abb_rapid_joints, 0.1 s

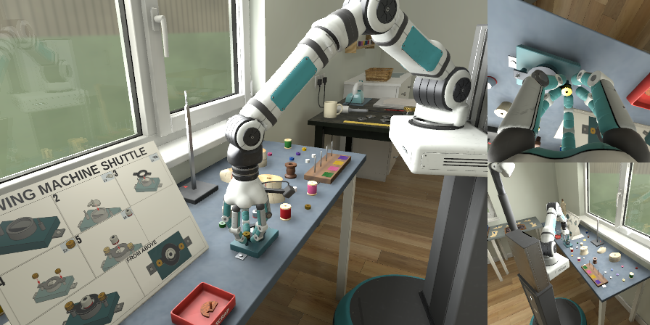R joints -37 49 82 1 48 2, 555 381 53, 0 0 -100, 82 58 0, 25, tips 0 -21 147, 20 -7 147, 12 17 147, -12 16 146, -20 -6 146. Torso joints 637. Base. Camera 404 1085 506, 20 -91 -35, -98 -20 -3
MoveAbsJ [-37.3,49.3,82.2,0.6,48.4,1.6], vmax, fine, tool0;
g_MoveTo 25.2;
Set_thumb [0.0,-20.8,146.9];
Set_index [19.8,-6.8,146.8];
Set_middle [12.4,16.7,146.6];
Set_ring [-12.1,16.0,146.0];
Set_little [-19.6,-6.3,146.4];
Set_torso [637.3];
Set_base [0.0,0.0,0.0];

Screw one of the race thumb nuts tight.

MoveAbsJ [-37.0,49.2,82.4,0.3,48.0,-24.5], vmax, fine, tool0;
g_MoveTo 24.9;
Set_thumb [0.0,-20.5,146.8];
Set_index [19.6,-6.6,146.0];
Set_middle [12.4,17.1,146.6];
Set_ring [-11.7,16.5,145.9];
Set_little [-20.5,-6.7,146.4];
Set_base [-0.1,0.1,-0.1];
